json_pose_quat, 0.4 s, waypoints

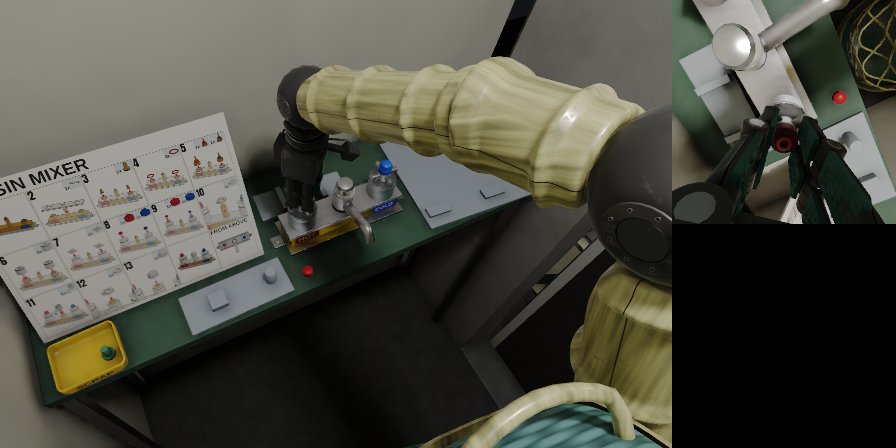R 636 6 131, 1 0 -100, -83 55 0, 22. Base. Camera 147 155 832, 50 -22 -84, -29 -95 8
{"arm": {"position": [0.636, 0.006, 0.131], "rotation": [0.004, -0.473, 0.881, 0.000], "gripper": 0.022}, "base": [0.000, 0.000, 0.000]}

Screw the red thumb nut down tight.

{"arm": {"rotation": [0.001, -0.541, 0.841, 0.000], "gripper": 0.037}}
